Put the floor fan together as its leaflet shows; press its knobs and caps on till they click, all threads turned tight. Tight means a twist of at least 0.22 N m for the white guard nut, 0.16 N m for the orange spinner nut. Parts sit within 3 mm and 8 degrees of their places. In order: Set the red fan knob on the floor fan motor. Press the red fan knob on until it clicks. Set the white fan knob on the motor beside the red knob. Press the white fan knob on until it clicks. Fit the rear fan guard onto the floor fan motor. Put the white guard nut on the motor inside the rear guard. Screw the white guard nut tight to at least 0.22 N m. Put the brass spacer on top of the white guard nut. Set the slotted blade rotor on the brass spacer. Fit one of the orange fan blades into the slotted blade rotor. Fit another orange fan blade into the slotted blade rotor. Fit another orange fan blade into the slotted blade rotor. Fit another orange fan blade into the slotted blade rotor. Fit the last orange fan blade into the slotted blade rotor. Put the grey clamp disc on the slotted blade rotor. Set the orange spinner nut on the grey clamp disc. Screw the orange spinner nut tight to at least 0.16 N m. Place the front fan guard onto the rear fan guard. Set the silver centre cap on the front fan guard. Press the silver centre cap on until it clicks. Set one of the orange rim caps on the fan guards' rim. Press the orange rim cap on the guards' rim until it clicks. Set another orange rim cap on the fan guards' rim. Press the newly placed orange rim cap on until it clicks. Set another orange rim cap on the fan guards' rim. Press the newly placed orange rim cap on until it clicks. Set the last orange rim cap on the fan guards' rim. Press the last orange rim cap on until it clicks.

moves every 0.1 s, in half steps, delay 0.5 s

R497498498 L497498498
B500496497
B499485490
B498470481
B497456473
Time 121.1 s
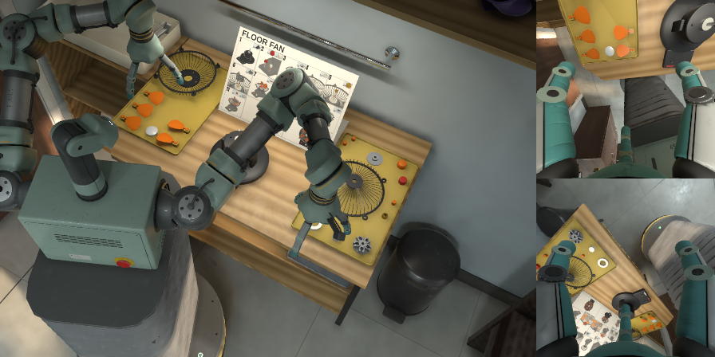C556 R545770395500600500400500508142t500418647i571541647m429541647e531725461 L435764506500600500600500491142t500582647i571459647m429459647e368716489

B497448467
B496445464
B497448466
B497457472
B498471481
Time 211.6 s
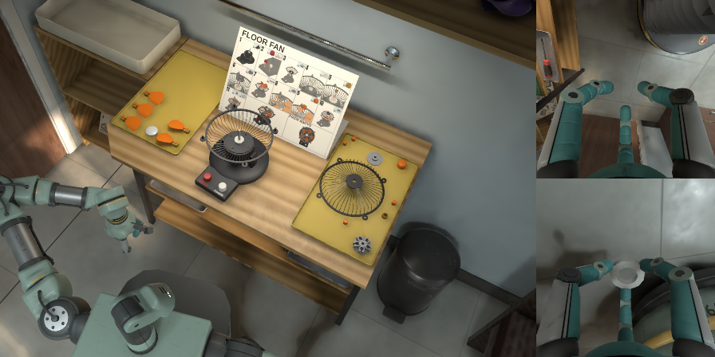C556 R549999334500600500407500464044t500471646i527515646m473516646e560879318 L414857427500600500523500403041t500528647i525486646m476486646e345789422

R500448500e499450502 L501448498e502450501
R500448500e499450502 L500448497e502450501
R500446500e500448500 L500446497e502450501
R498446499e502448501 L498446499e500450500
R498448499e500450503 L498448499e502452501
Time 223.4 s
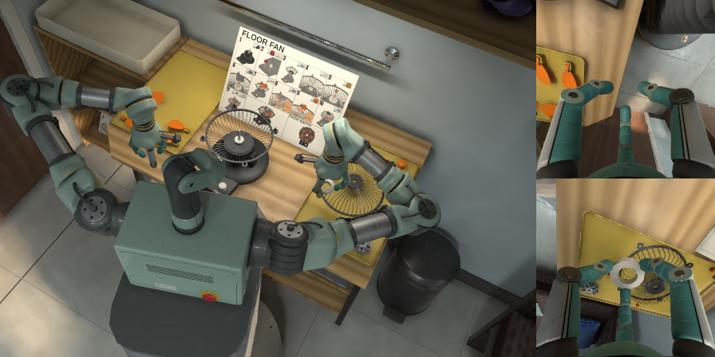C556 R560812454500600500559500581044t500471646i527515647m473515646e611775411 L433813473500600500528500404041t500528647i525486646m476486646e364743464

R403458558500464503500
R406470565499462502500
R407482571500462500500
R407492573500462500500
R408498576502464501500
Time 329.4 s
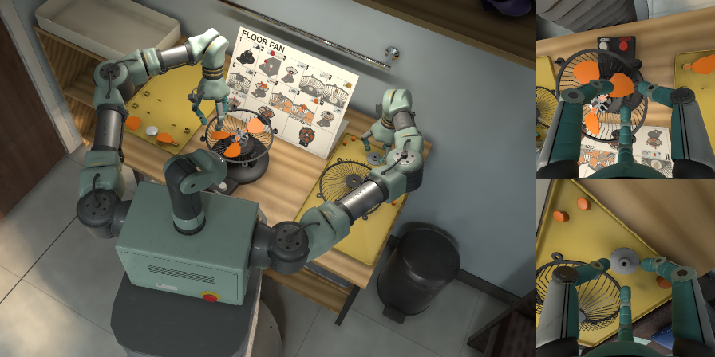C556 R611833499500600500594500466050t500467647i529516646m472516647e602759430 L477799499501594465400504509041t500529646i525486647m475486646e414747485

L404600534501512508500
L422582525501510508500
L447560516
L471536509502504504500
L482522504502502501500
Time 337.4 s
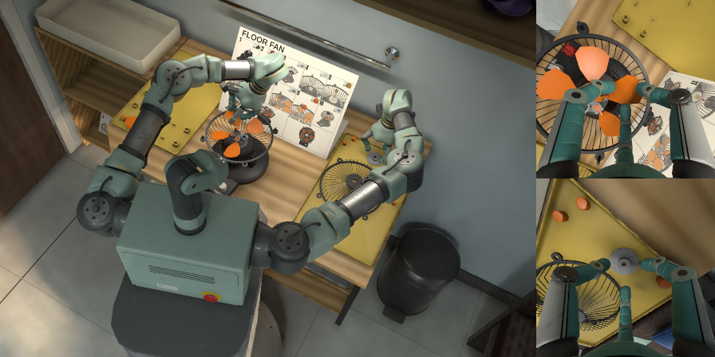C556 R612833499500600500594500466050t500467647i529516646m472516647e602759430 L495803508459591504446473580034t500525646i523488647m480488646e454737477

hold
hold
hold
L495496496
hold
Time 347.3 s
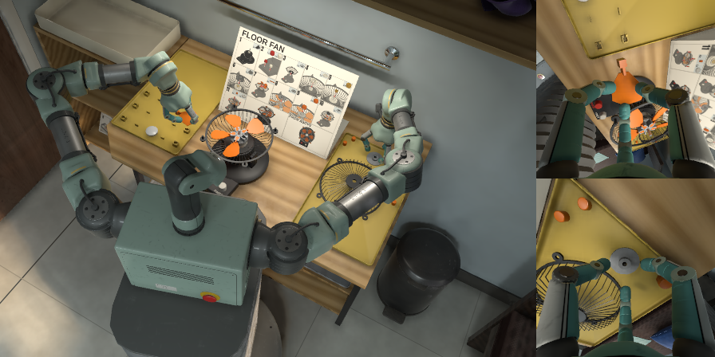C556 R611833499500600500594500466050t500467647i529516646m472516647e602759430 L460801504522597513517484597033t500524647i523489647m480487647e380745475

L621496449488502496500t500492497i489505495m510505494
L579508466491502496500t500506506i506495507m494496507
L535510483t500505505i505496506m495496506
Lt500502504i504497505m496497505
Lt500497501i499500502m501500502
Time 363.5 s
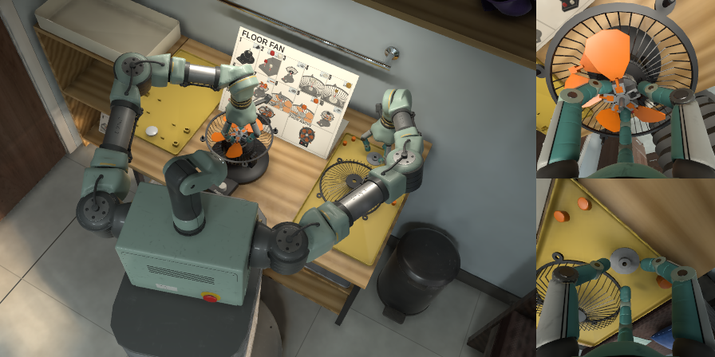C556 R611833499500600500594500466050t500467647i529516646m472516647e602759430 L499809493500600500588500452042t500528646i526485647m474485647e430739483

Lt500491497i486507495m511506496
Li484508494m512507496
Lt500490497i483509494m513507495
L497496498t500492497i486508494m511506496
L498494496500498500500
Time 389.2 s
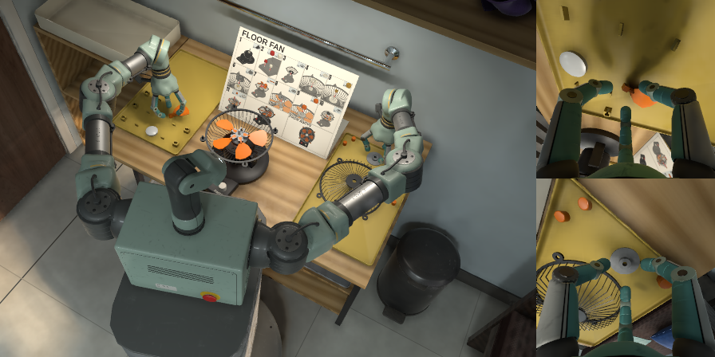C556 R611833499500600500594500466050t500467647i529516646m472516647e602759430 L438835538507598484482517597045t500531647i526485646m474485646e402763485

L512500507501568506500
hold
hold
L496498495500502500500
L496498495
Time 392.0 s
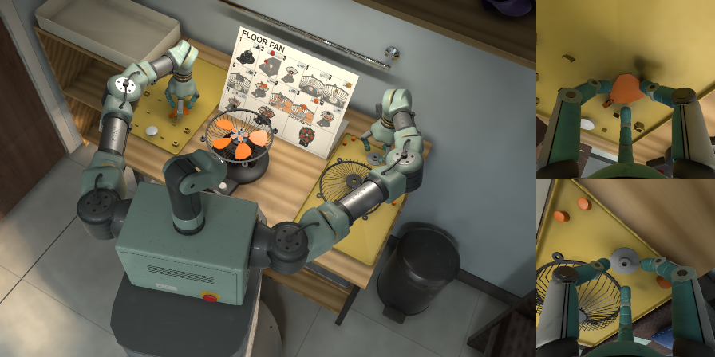C556 R611833499500600500594500466050t500467647i529516646m472516647e602759430 L446839543488599495585513551046t500531647i527485646m473485646e417763487

Lt500502500
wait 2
Lt500501501
Lt500499501i498501500m502501500
Lt500496500i496502500m504502500
L498498496500502500500t500495500
Lt500495500i496502500m504502500
Lt500495500i496502500m504502500
Lt500495500m504502500
Lt500495500i501500500m504502500
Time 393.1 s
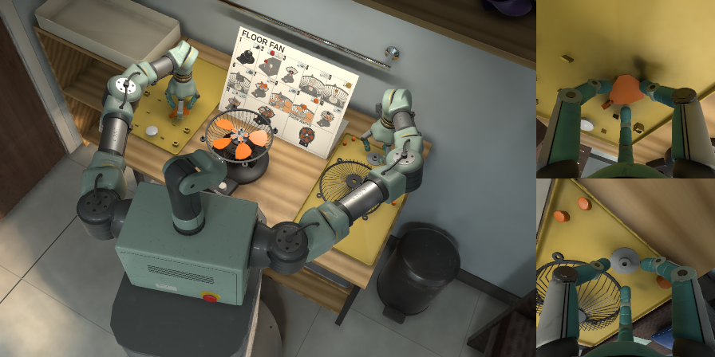C556 R611833499500600500594500466050t500467647i529516646m472516647e602759430 L446839543488599495585513551045t500531647i526485646m473485646e418763487

Lt500498499i497502499m503502499
Lt500489495i486508493m513508493
Lt500481491i476514487m523514487
Lt500487494i483510491m516510491
Lt500493497i491505496m508505496
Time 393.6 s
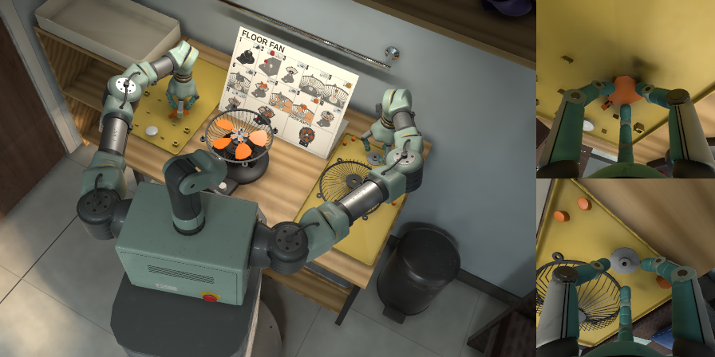C556 R611833499500600500594500466050t500467647i529516646m472516647e602759430 L446839543488599495585513551034t500524647i522487647m478488647e418763487

Lt500506506i508495508m493495508
Lt500506506i507495508
Lt500503504i505496506m495496506
Lt500496501i499500502m501500502
Li496502500m504502500
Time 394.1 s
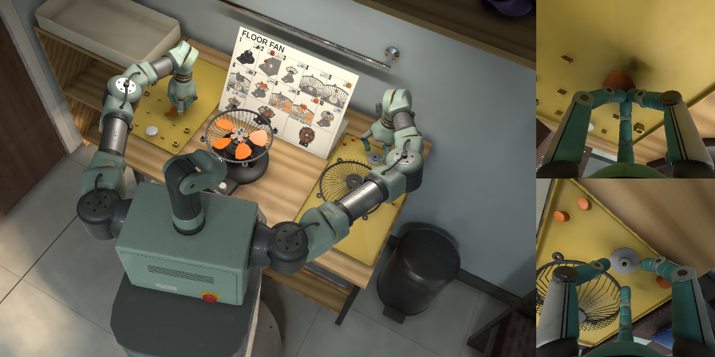C556 R611833499500600500594500466050t500467647i529516646m472516647e602759430 L446839543488599495585513551000t500509641i506497639m494497639e418763487

Lt500495500i496502500m504503500
Lt500495500i496502500m505503500
L496500495t500496500i496502500
Lt500496500i496502500m505503500
Li495503500
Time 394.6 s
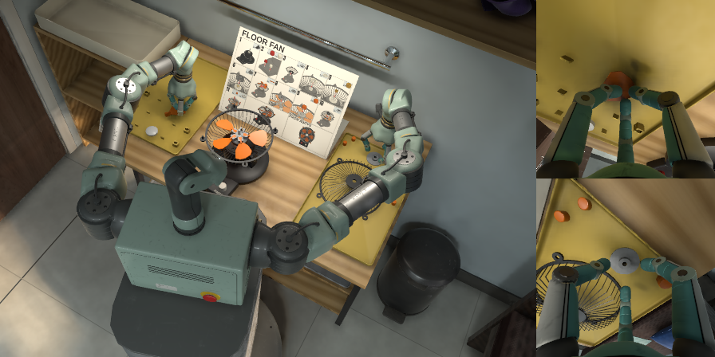C556 R611833499500600500594500466050t500467647i529516646m472516647e602759430 L446839543488599495585513551011t500513646i512493647m488493647e418763487

L497502498t500491495i489506493m512507492
Lt500482489i479512484m522513483
Lt500475484i472516476m529517475
hold
L496494495t500477485
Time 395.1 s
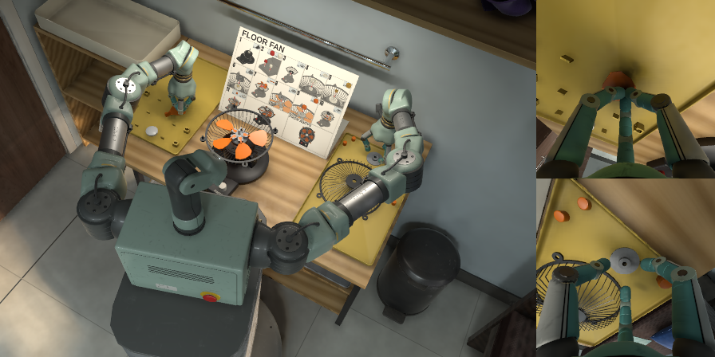C556 R611833499500600500594500466050t500467647i529516646m472516647e602759430 L446839543488599496585513551000t500507647i508496647m493496648e417763487

L496486495i474516478m528517477
L492482497501500498500t500487490i482511485m519512484
L488480499502498497500t500508498i502500496m498500496
L486484499504498495500t500523500i519490500m481490499
L486486499504496495500t500524501i521488501m479488501
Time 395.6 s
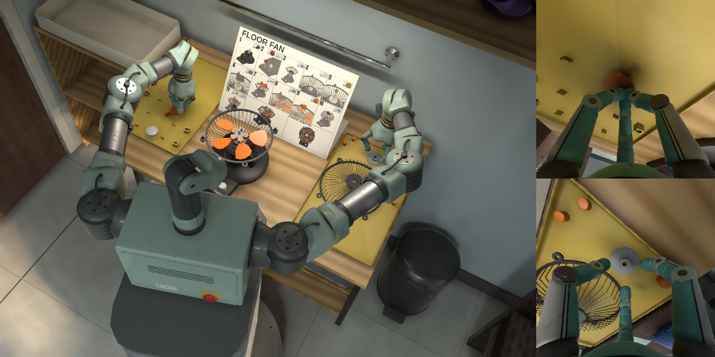C556 R611833499500600500594500466050t500467647i529516646m472516647e602759430 L446839543488599495585513551000t500505646i505496646m495496647e418763487

L486486499504496495500
L486486499
L488490499502498497500
hold
hold
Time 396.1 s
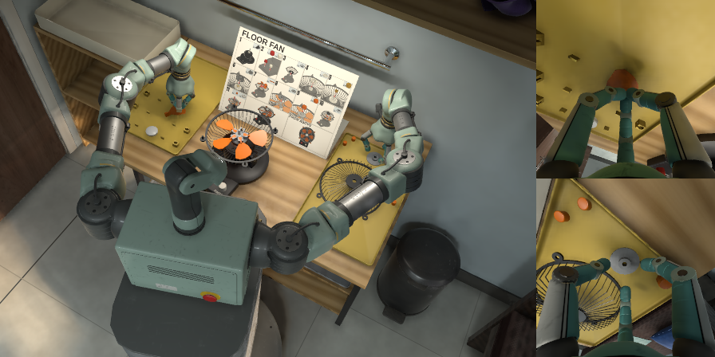C556 R611833499500600500594500466050t500467647i529516646m472516647e602759430 L444837544489599496585511551006t500513645i509495644m491495644e415761486

hold
hold
hold
hold
hold
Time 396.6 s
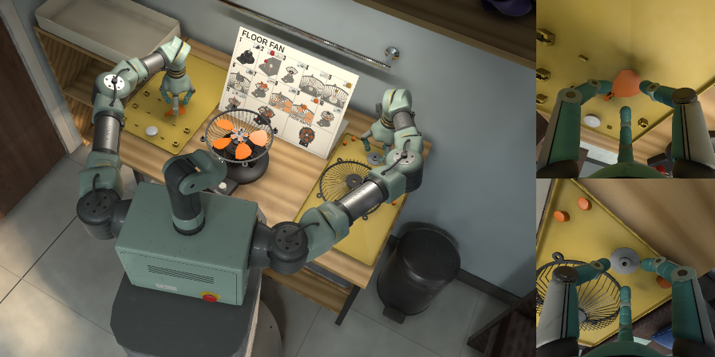C556 R611833499500600500594500466050t500467647i529516646m472516647e602759430 L442835544492600498584508553046t500531646i527485646m473485647e411760486

hold
hold
hold
L498496496
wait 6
L497500498500502500500
L497506498500506500500
L500510497500508500500
L500512497500510500500
L500512497500508500500
L497512498500508500500
L497512498
L497510498
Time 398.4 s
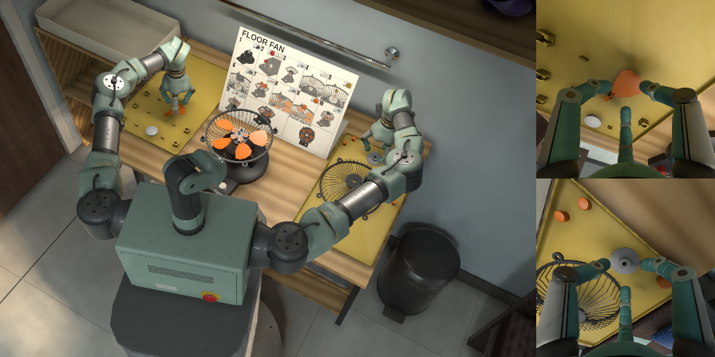C556 R611833499500600500594500466050t500467647i529516646m472516647e602759430 L442835544492600498585508552046t500531646i527485646m473485647e411760486

L498508496
L498504496
L498504496
hold
L498502496
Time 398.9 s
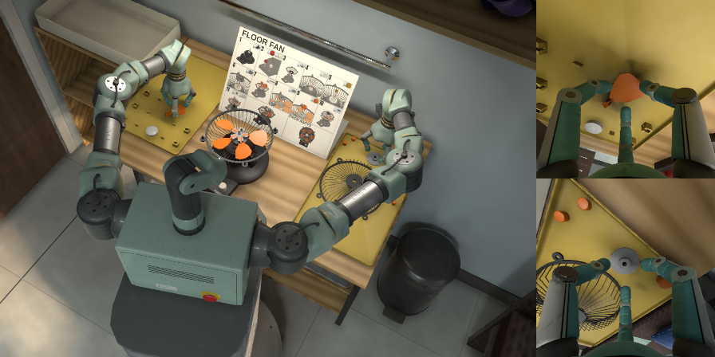C556 R611833499500600500594500466050t500467647i529516646m472516647e602759430 L442838544491600498588508547046t500531646i527485646m473485647e411762486

L498498496
hold
Lt500501501
hold
hold
hold
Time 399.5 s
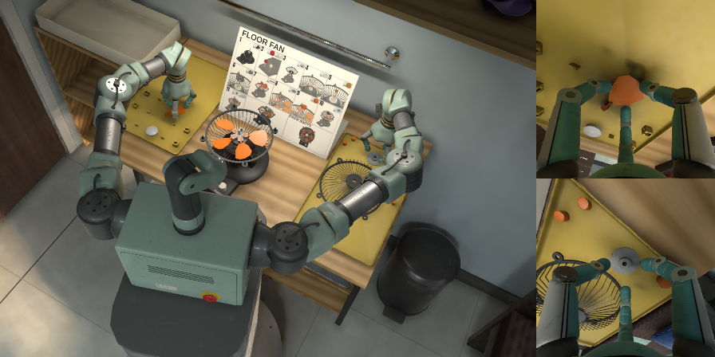C556 R611833499500600500594500466050t500467647i529516646m472516647e602759430 L443840544492600499588508547046t500531646i527485646m473485647e412763486

L497498498500502500500t500497500i498501500m503502500
L497500498500504500500t500495500i496502500m505502500
Lt500494500m505502500
Lt500494500i496502501m505502500
Lt500494500i496502501m500500499
Lt500494500i496502500
Lt500499499i494503499
Li497502499
Lt500490496i488507495m510506497
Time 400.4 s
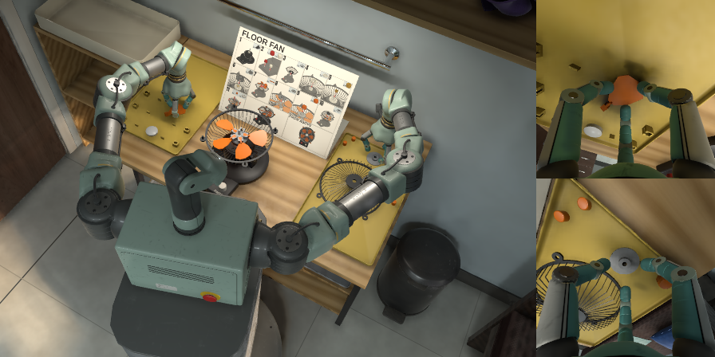C556 R611833499500600500594500466050t500467647i529516646m472516647e602759430 L443840544492600499589508545038t500526647i524486646m477486647e412763486

Lt500481492i478513488m521512490
L496500495t500474488i471517481m528516484
hold
hold
L496496495
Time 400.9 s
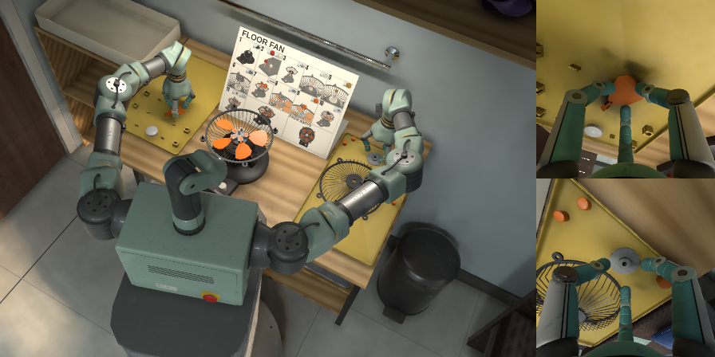C556 R611833499500600500594500466050t500467647i529516646m472516647e602759430 L443839545492600499589508545035t500524647i522487647m476486646e412763486

L496490495500498500500i476515485m519511488
L498478496t500490496i487507493m510505495
L498474496500498500500t500509506i510494508m490493509
Lt500505506i507496508m492494509
L497490498t500499504i505497506m494496507
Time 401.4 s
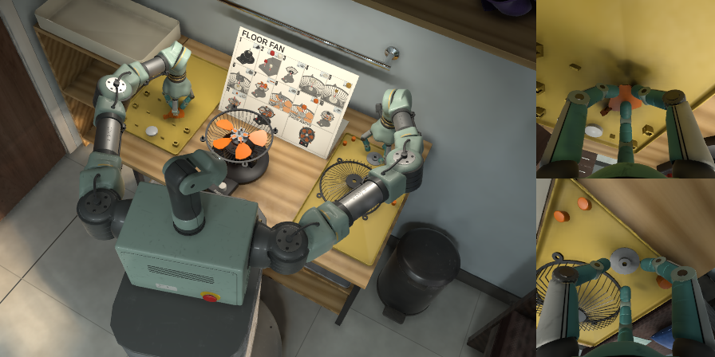C556 R611833499500600500594500466050t500467647i529516646m472516647e602759430 L442840544491600499589508545000t500508641i506496639m493497638e411763486

Lt500493501i500500502m500500502
Lt500492500i496502500m504502500
Li496503500m505503500
L498496496500502500500t500510500i504498500m498499500
L497494490500506500500t500520500i512493500m490494500
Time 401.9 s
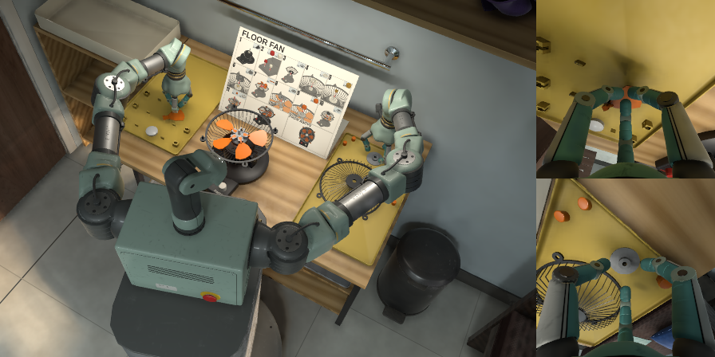C556 R611833499500600500594500466050t500467647i529516646m472516647e602759430 L442836544491600499588508546011t500512646i511493646m487492646e411761486

L496492485500512500500t500523500i516491500m484491500
L497492480499516502500
L497492480499518502500
L499492482499518502500m497498500
L496492482499518502500
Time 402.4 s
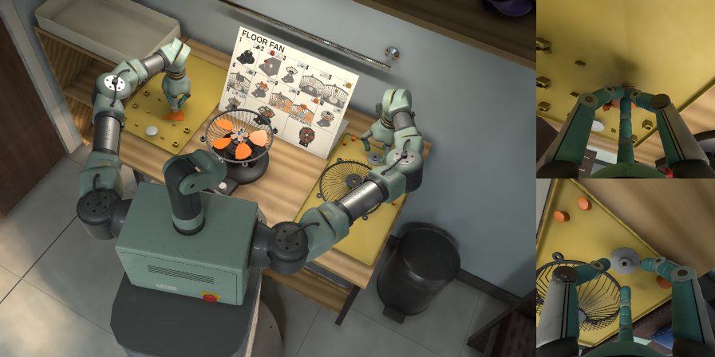C556 R611833499500600500594500466050t500467647i529516646m472516647e602759430 L442836544491600498588509546008t500510647i511494647m489493647e411761486

L497492480499516502500
L497492483499514502500
L498494489
L498496493500504500500
L498498496500502500500
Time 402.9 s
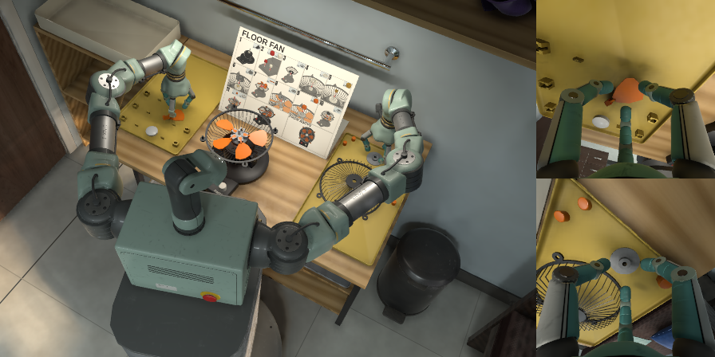C556 R611833499500600500594500466050t500467647i529516646m472516647e602759430 L442835541490600499593510535043t500530647i525486647m474485647e408759486

L498498496
hold
hold
hold
hold
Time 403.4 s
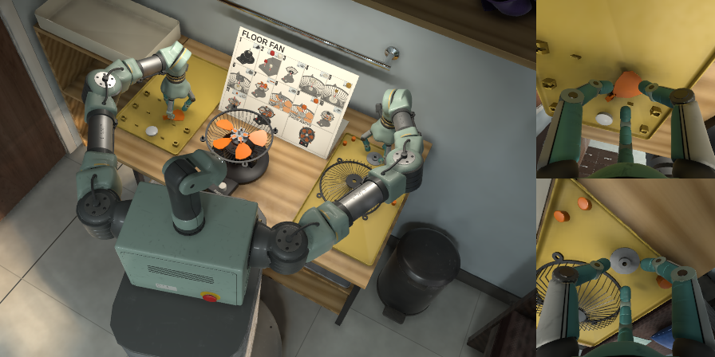C556 R611833499500600500594500466050t500467647i529516646m472516647e602759430 L442834539489599499596511527043t500530647i525485647m474485647e406757485

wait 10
L498498499
hold
hold
L497498498
hold
hold
hold
hold
hold
hold
hold
hold
L500500497
L500504497500504500500
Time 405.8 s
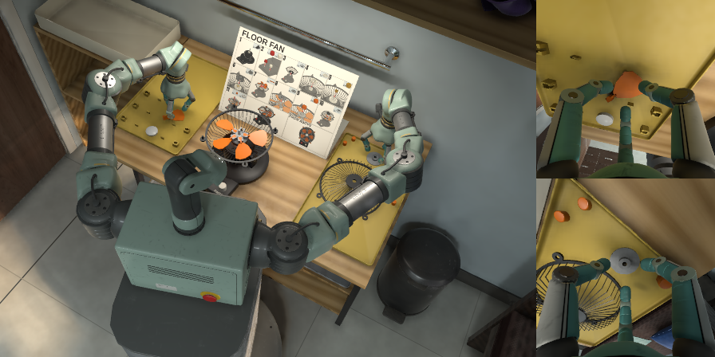C556 R611833499500600500594500466050t500467647i529516646m472516647e602759430 L442834539489599499596511527043t500530647i525485647m474485647e406757485

L501508496500506500500
L499512494500510500500
L499512494501508498500
L498512496501506498500
L500510497501504498500
L500510497
L500508497
L498506496
L498506496
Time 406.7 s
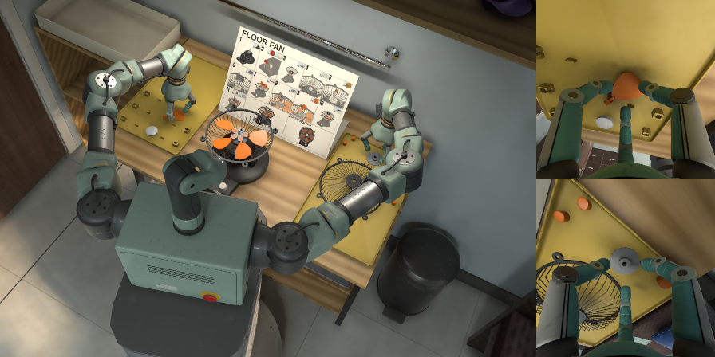C556 R611833499500600500594500466050t500467647i529516646m472516647e602759430 L442837538489599500597511522043t500530647i525485647m474485647e406758485

L497504498
L497504498
L497498498t500501500
hold
hold
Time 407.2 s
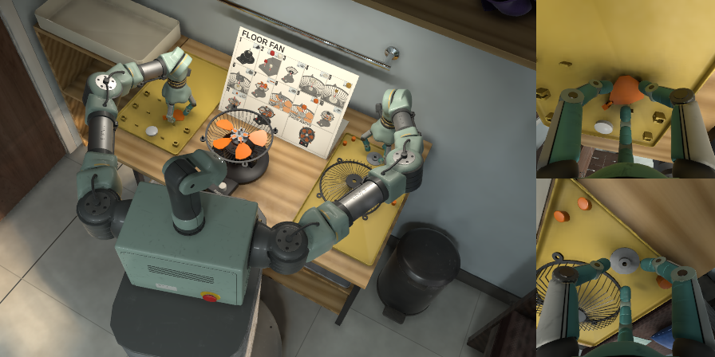C556 R611833499500600500594500466050t500467647i529516646m472516647e602759430 L442839538489599500597510520043t500530647i525485647m474485647e406760485

hold
Lt500501500
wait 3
Lt500496500i495503500m505503500
L498500499502502501500t500495500
Li495503500m505503500
Lt500495500i495503499m501500499
Lt500495500i494503499
Lt500501500i497501499
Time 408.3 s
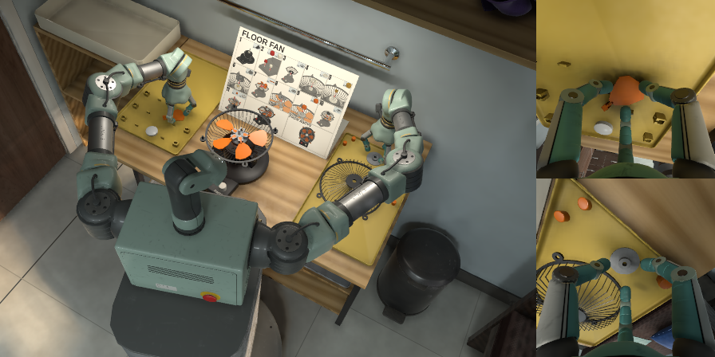C556 R611833499500600500594500466050t500467647i529516646m472516647e602759430 L442840538490599500597510521044t500530646i525485647m474485647e405760485

Lt500496498i494504497m508505497
Lt500493497i490507495m512507496
Lt500492497i489507495m513507496
Lt500491496i488507494m513507495
Lt500490496i486508494m513508495
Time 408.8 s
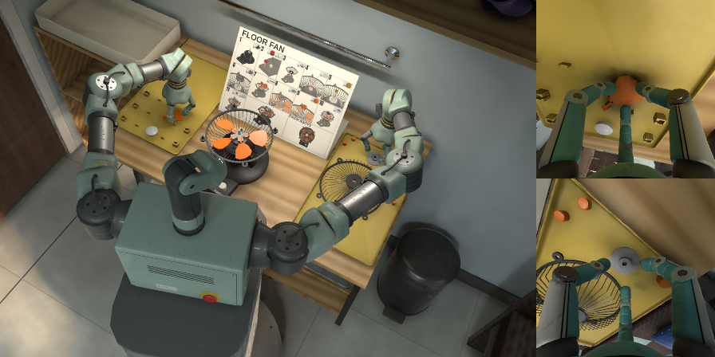C556 R611833499500600500594500466050t500467647i529516646m472516647e602759430 L442839539489599501597511520035t500525647i521488647m476486647e406760485

Lt500489496i485508493m514509494
Lt500488495i484509492m516509493
hold
hold
L498496496
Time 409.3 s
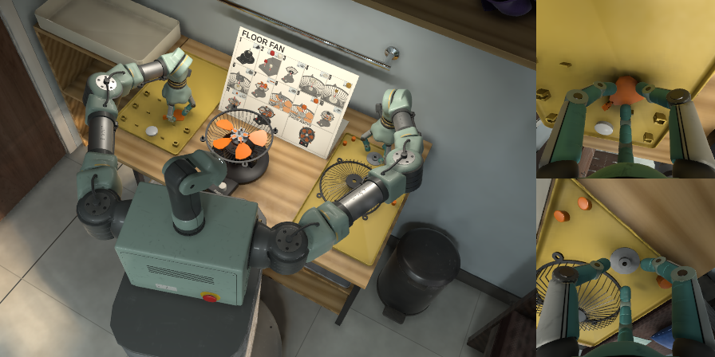C556 R611833499500600500594500466050t500467647i529516646m472516647e602759430 L442839539489599501597511520033t500525647i520488647m478487646e406760485

L498490496
L497482498500498500500
L497474498
L498472496
L498472496
L500478497
L498484499
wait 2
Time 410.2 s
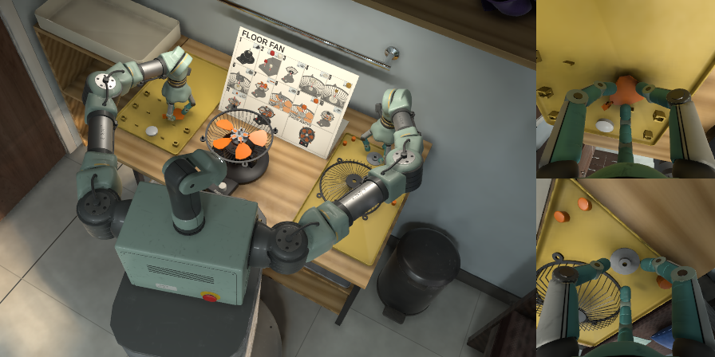C556 R611833499500600500594500466050t500467647i529516646m472516647e602759430 L442837539489599501597511521033t500525647i521489647m478487647e405758485

hold
hold
hold
hold
L518470486504492498500
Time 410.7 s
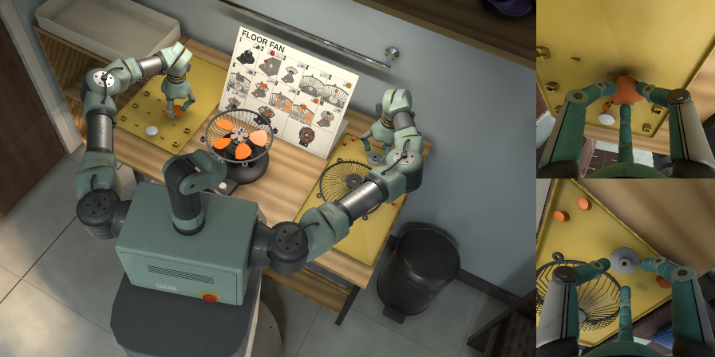C556 R611833499500600500594500466050t500467647i529516646m472516647e602759430 L442833538489599501597511521033t500525647i521489647m478487647e405756485

L539442474508482496500
L569410459514470495500
L585400448517462493500
L600394441519460491500
L601394440518458489500
L600396441517456490500
L602400441518456489500
L609416436517456487500
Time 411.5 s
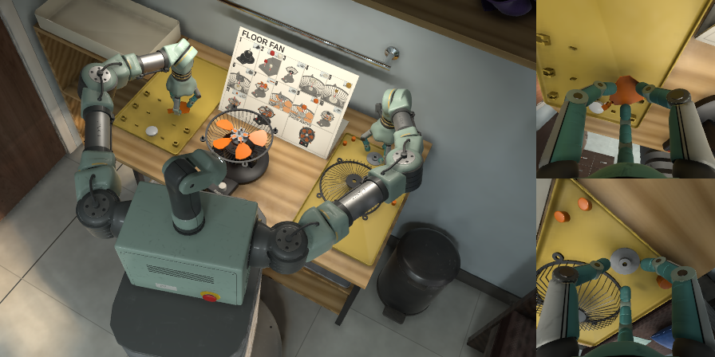C556 R611833499500600500594500466050t500467647i529516646m472516647e602759430 L450823534490599505594508532033t500525647i521489647m478487647e404751484

L619436431518458486500
L625466427516458485500
L623490429516460485500
L600512441512466487500
L569522459508474489500
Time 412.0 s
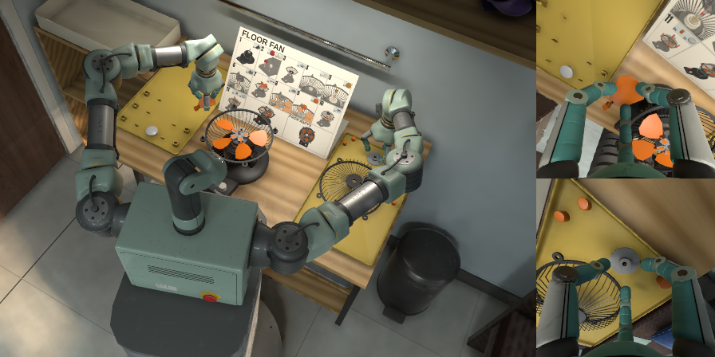C556 R611833499500600500594500466050t500467647i529516646m472516647e602759430 L473801522494598517579494561033t500525647i521489647m478487647e411737482

L536522477506484492500
L518514486
hold
hold
hold
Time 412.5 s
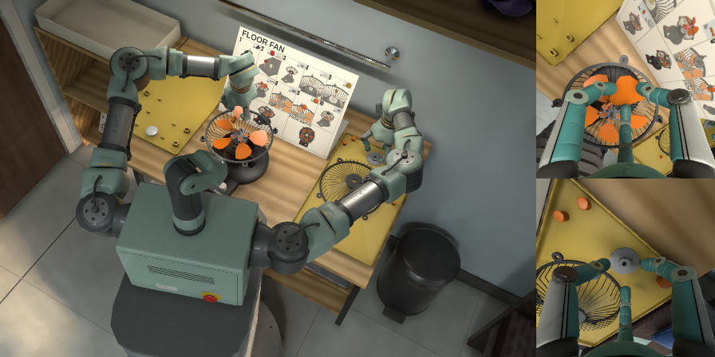C556 R612833499500600500594500466050t500467647i529516646m472516647e602759430 L499796508498596527557479579033t500525647i521489647m478487647e429733481

hold
hold
L498498499500498500500
hold
hold
hold
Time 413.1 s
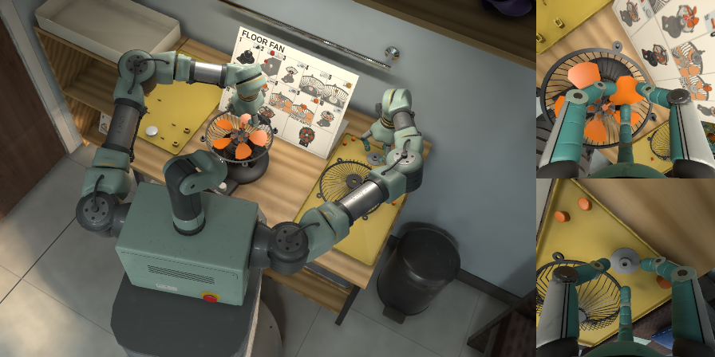C556 R611833499500600500594500466050t500467647i529516646m472516647e602759430 L503799506499596529552476582033t500525647i521489647m478487647e434735482

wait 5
L494502498498498499500
L494506498498496499500
L494510498
L497508498
L497504498
hold
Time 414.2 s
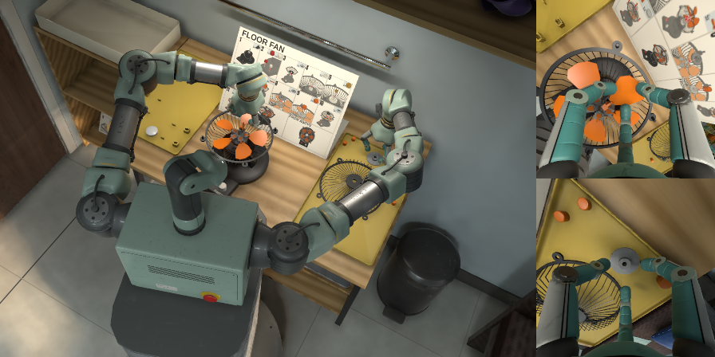C556 R611833499500600500594500466050t500467647i529516646m472516647e602759430 L503799506499596529552476582033t500525647i521489647m478487647e434735482

L494498498
L494498498502498501500
L496500495507496510500
L503500492515492523500
L509502491517490535500
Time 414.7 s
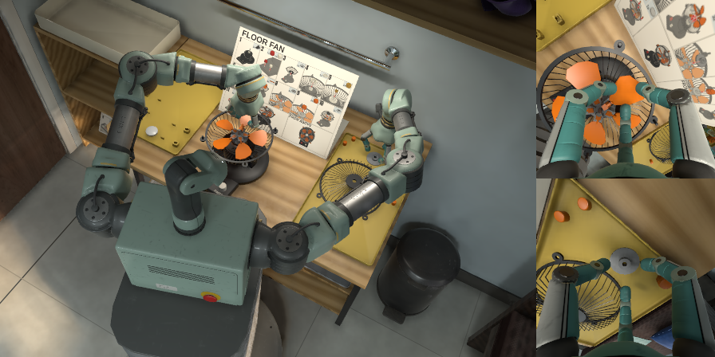C556 R611833499500600500594500466050t500467647i529516646m472516647e602759430 L503801506499596528550476583033t500525647i521489647m478487647e434736482

L510504493512490538500
L508506496499494532500
L503508502486498522500
L501510506475500514500
L500512507472500512500
